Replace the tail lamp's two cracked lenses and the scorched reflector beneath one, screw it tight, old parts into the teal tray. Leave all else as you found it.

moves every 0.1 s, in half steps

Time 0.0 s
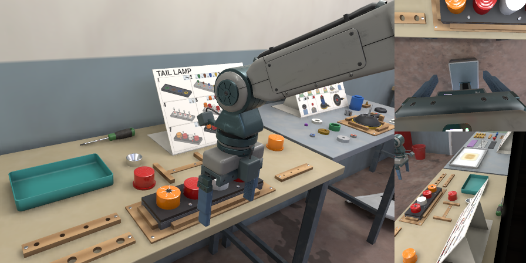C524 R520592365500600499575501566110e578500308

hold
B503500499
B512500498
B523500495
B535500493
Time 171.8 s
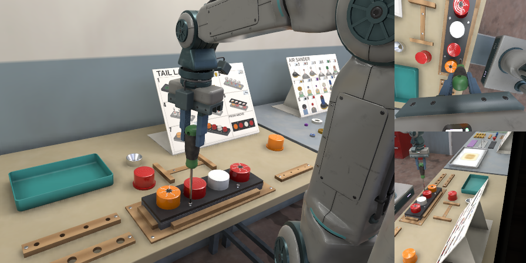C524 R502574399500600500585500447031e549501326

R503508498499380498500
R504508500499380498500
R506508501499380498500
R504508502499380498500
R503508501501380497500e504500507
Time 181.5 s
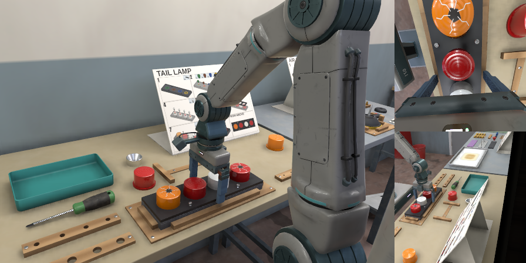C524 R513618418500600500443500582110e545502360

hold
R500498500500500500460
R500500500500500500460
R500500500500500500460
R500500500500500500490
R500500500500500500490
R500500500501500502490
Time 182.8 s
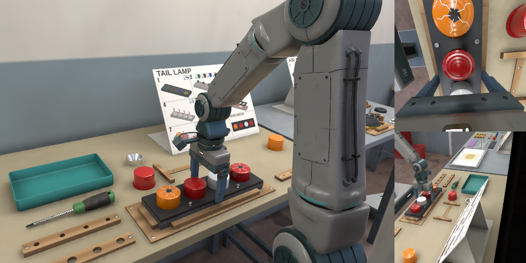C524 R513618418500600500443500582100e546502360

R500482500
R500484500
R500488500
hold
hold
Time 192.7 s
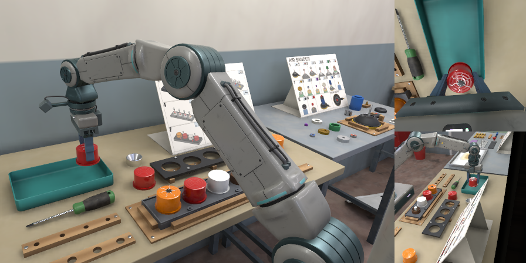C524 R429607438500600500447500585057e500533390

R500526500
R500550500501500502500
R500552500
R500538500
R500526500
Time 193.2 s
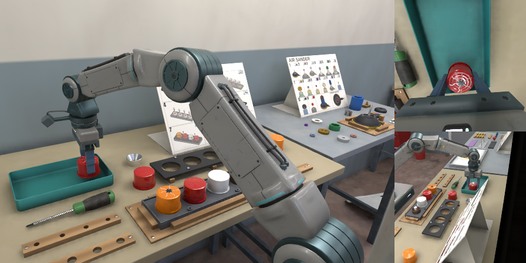C524 R429618438500600500447500585057e499535391

R501520502
R503510501
hold
hold
hold
R500500500500498500512
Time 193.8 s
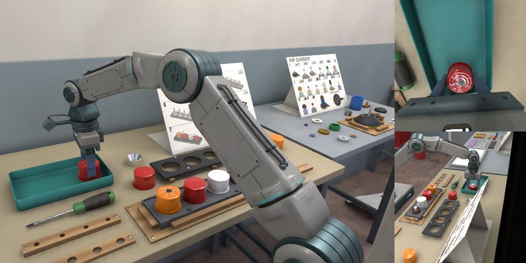C524 R429620438500600500447500585057e499535391

hold
hold
hold
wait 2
R504464500
R516432499
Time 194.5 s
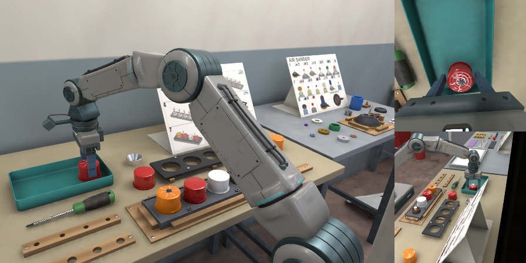C524 R429617438500600500446500584069e500534391

R548426497
R580448498
R599470498
R606490498499498498500
R609498496
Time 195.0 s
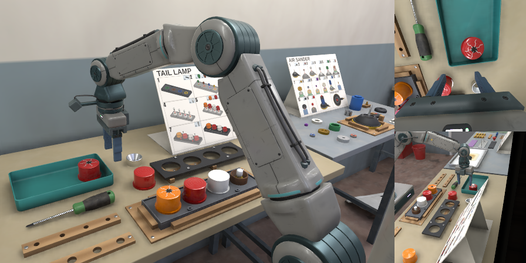C524 R447605438499600500446499584069e516520385

R609500496
R609498496
R610500498500498500500
R609500496
R609500496499498498500
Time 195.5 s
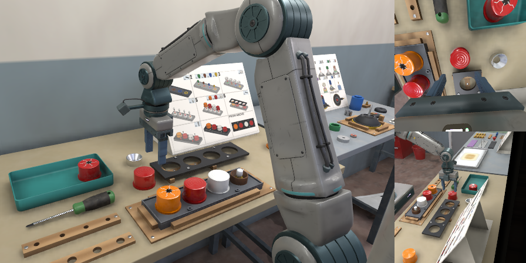C524 R480605436499600500445499584069e533509376

R609500499
R609500499
R610498498
R609498496500498500500
R610500498
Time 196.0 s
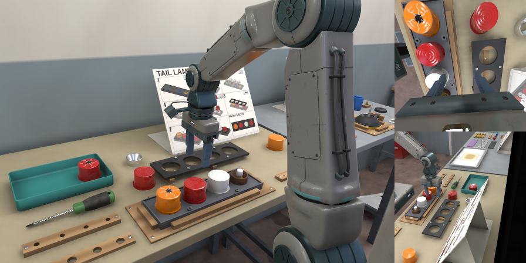C524 R509605436499600500444499583069e544504367

R608500497499498498500
R600500497
R592502498
R568506499
R545510500
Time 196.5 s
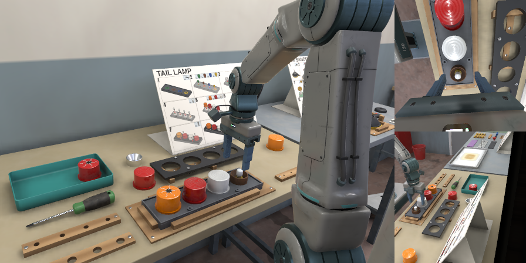C524 R534606435499600500443500582069e550502361

R522506500
hold
hold
hold
R500500500500498500500
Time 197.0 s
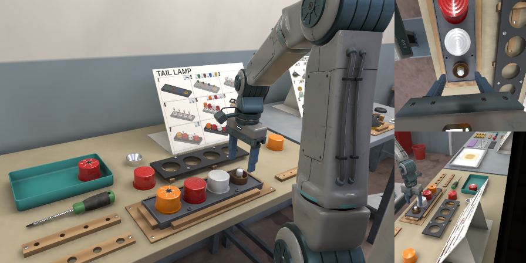C524 R537607435500600500443500582069e551502361

hold
R500516500
R498540501
R498554504
R499552503
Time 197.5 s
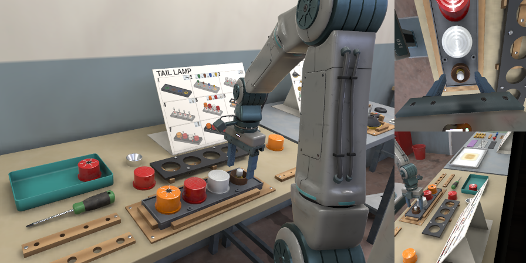C524 R537614435500600500443500582069e550503366

R500538500
hold
hold
hold
hold
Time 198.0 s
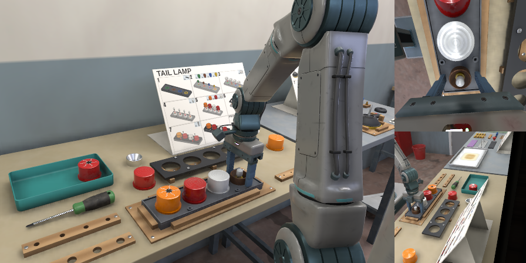C524 R537619435500600500443500582069e550504369

R500500500500500500460
R500500500500500500460
R500500500500500500460
R500500500500500500490
R500500500500500500490
R500500500500500500490
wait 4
R500478500
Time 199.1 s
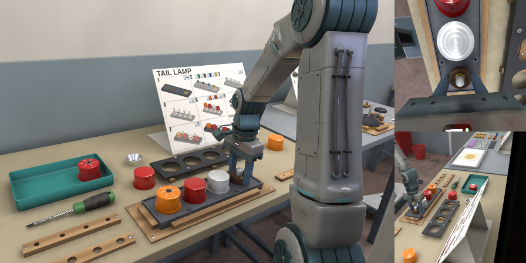C524 R537618435500600500443500582050e550504369

R497454499
R486434497
R467432497
R434454497
R407482496
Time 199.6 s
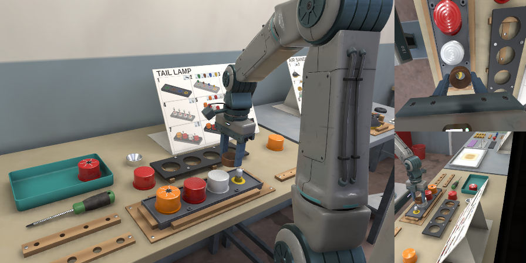C524 R529604435500600500443500582050e549502361

R394498494500498500500
R393500493
R393500493
R391500494
R393500493500498500500
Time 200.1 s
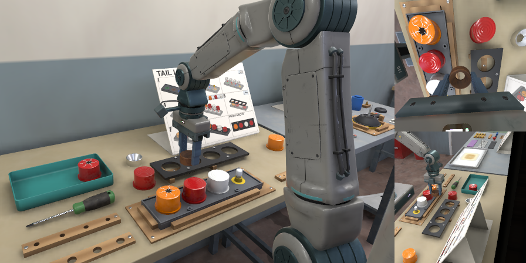C524 R497604433500600500442500581050e542504367

R393500493
R393500493501498502500
R394502494
R394506494
R393510493
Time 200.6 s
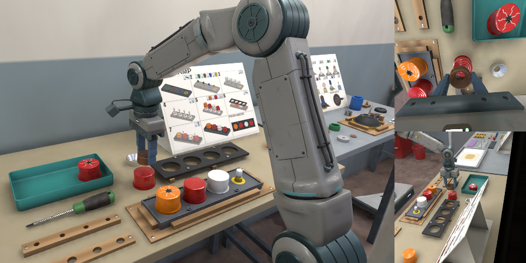C524 R469605431500600500441500581050e530510376

R393510493501498502500
R394510494
R394512494500498500500
R394514494
R396512493
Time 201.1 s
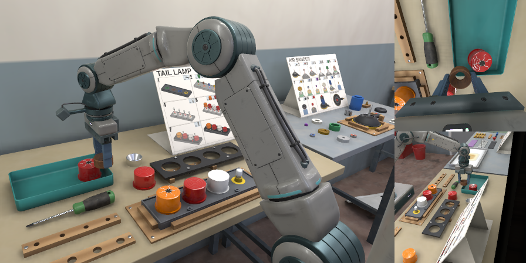C524 R440608430501600500440501580050e512521384

R396510493501498502500
R403510494
R413512494
R433508496
R451506498
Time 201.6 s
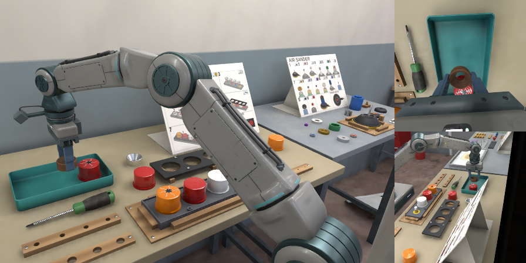C524 R417610428501600500439500579050e495537387

R476502499
R493500500
R500498500
hold
R500506500
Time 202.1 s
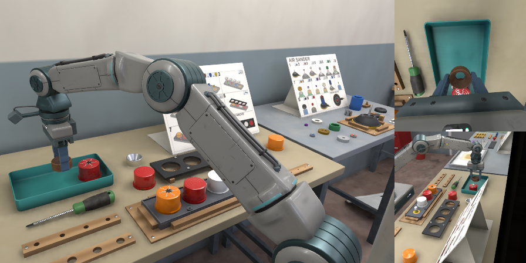C524 R415611428500600500439500579050e492539388

R500526500
R500548500
R500550500
R500540500
R500528500
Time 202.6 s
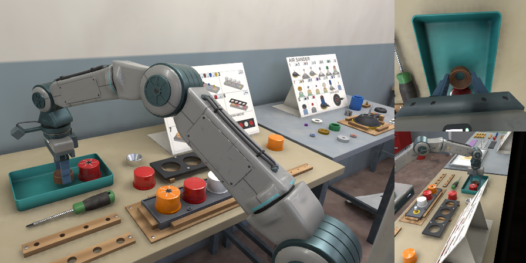C524 R415621428500600500439500579050e491542389

R500520500
R501510502
hold
R500502500
hold
R500502500500500500512
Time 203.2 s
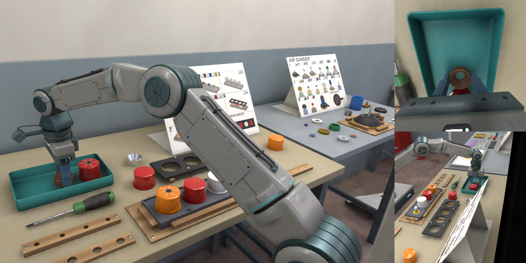C524 R415623428500600500439500579050e491543389

hold
R500500500
hold
hold
hold
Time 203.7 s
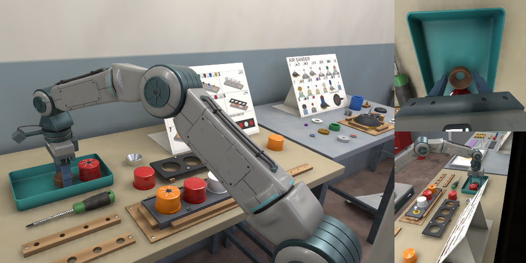C524 R415623428500600500439500579062e491543389

R500466500
R504434502
R521420515
R539428532
R558452549498502501500
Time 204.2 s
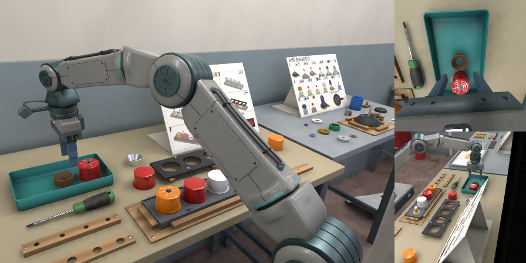C524 R420607433500600500439500579062e495537389

R571476559
R579492563500502500500
R579498563500502500500
R578500562500502500500
R579500563500504500500
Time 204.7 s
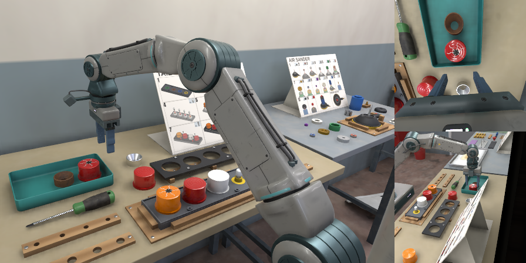C524 R439605448499600500440500580062e508531394

R579500563
R575506561
R556526547e517502515
R536544529499502498500e506510513
R515550512
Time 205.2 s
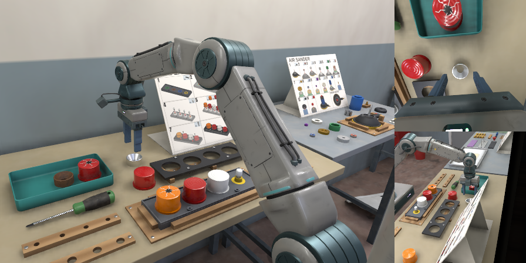C524 R456612462499600499442500582062e515531399

R506542506
R503524501
hold
hold
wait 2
R500500500
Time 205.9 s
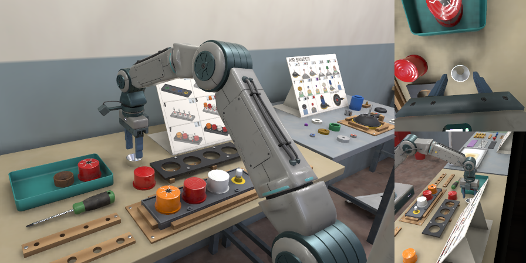C524 R457616462500600499442500582062e515532401

R501510502501500502508
R501526502
R500536500502500499500
R500534500
R500524500
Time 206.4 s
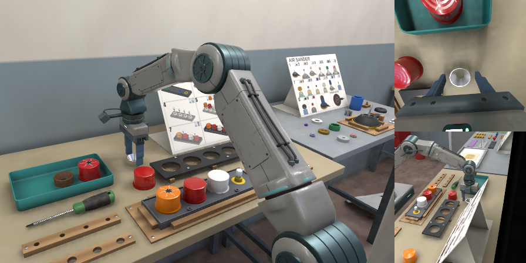C524 R457622462500600501442499582070e514534402

hold
R500502500
hold
hold
R500500500500500500460
R500500500500500500460
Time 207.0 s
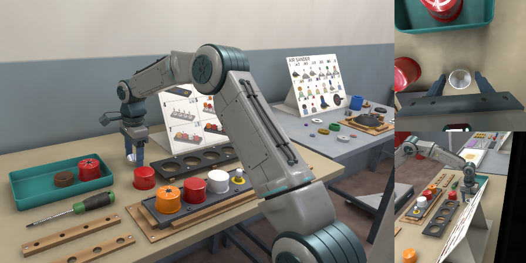C524 R457624462500600501442499582065e514534402

R500500500500500500460
R500500500500500500490
R502500499500500500490
R502500499500500500490
hold
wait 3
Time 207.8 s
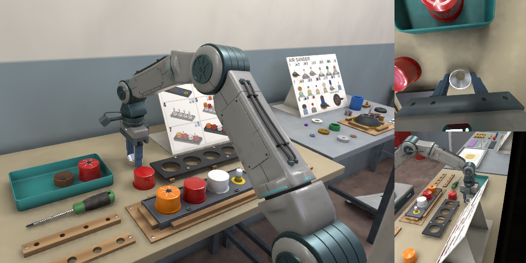C524 R457624462500600501442499582050e514534402

R500466500
R506436498
R533428488
R561442477
R580456470
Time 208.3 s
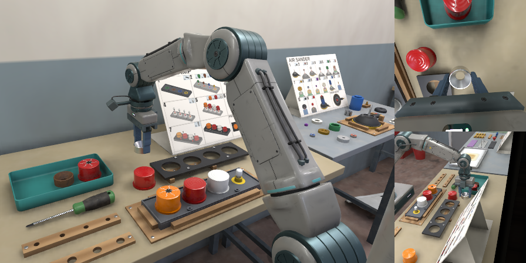C524 R466610459499600501442499582050e520525397

R588468467497502499500
R593478466
R595482467
R594488465
R594496465
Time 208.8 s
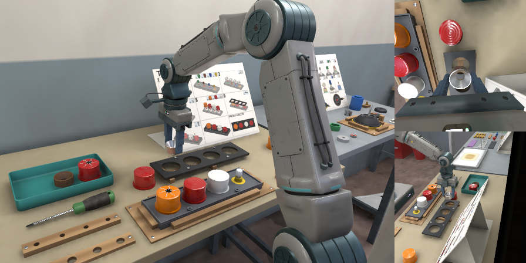C524 R491605450499600500443500582050e535512384

R594500465
R594500465
R595498467
R594498465
R586500468
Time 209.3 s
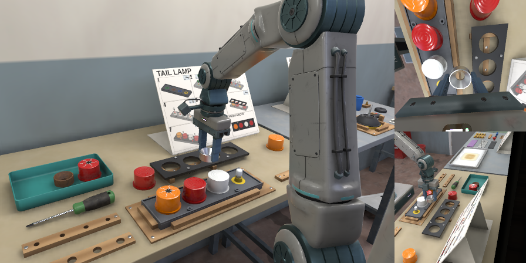C524 R516605440499600500443499582050e546504370

R575500473
R558500479
R542500485
R523500492
hold
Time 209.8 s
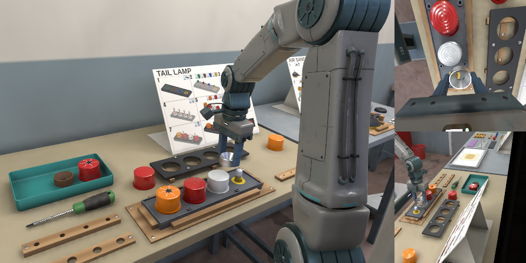C524 R528605436499600500443500582050e550502363

hold
hold
R522500498
R542502495
R542514495
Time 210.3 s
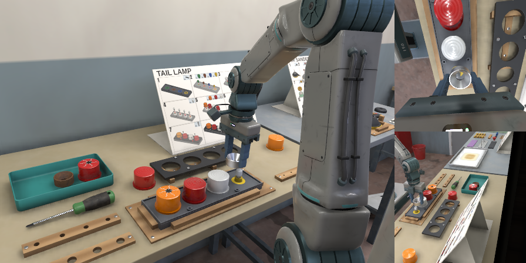C524 R533605435499600500443500582050e551502362

R529528498
R514536500
R504536500
R500532500
R500524500
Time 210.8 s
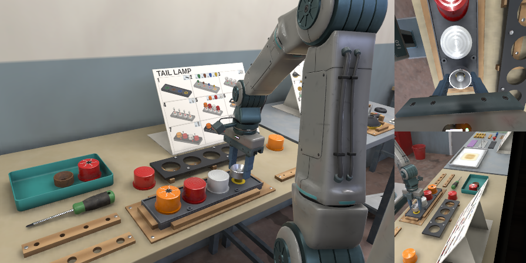C524 R536614435500600500443500582050e551503366

R500518500
R500514500
hold
hold
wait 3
R500506500
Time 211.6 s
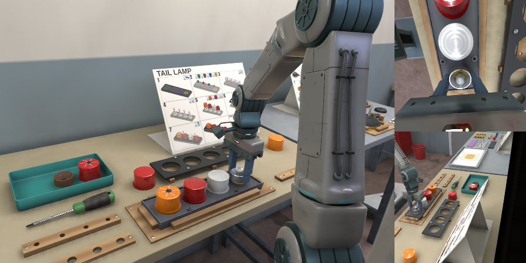C524 R537617435500600500443500582050e551503367

R500510500
R500512500
R499508498
R499504498
hold
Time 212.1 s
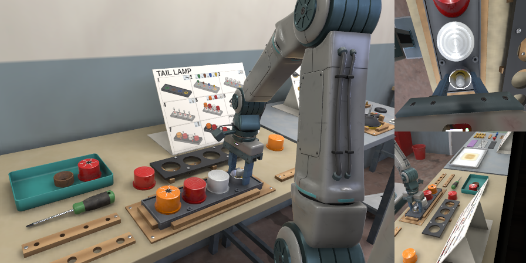C524 R537619435500600500443499582050e551504369

hold
R500502500498500501512
hold
R500500500
hold
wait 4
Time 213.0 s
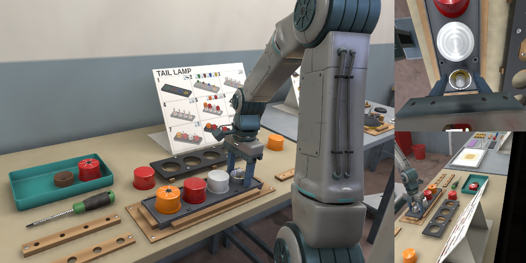C524 R537619435499600500443500582062e551504369

R499464498
R494434494
R469434477
R440458458
R422478446499498498500
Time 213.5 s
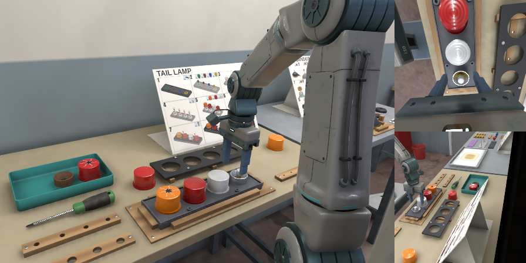C524 R530607430499600500443499582062e551501359

R416490440
R415496438500500500500
R413498439
R413498439
R414498441
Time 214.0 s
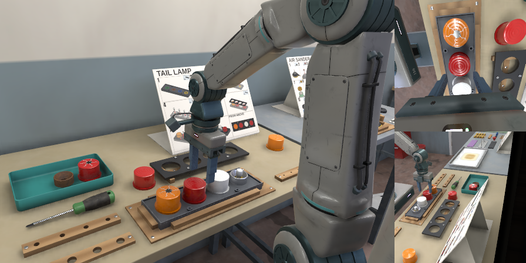C524 R507605414500600500443500582062e548500351

R421498444
R430498450
R445498462
R461498473
R480500484
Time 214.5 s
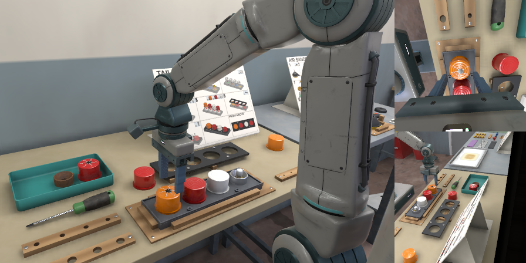C524 R491605403500600500443500582062e545500351

R494500494
hold
hold
R500524500500500500516
R500548500
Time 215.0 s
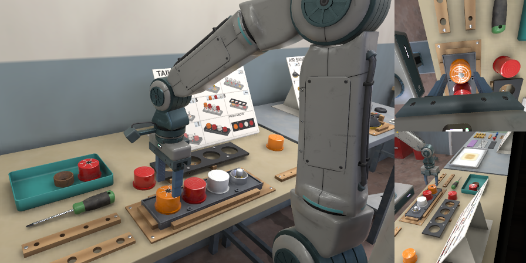C524 R489608401500600500443500582077e545501352

R500552500
R500542500
R500522500
R500508500
hold
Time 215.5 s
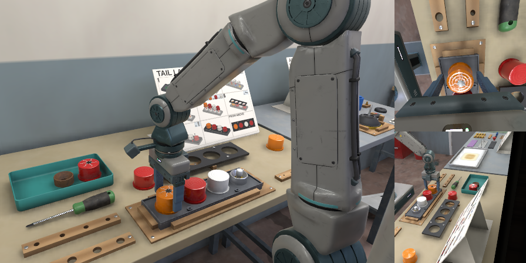C524 R489615401500600500443500582078e542502357

hold
R500498500500498500460
R500498500500498500460
R500500500500500500460
R500500500500502500490
R500500500500500500490
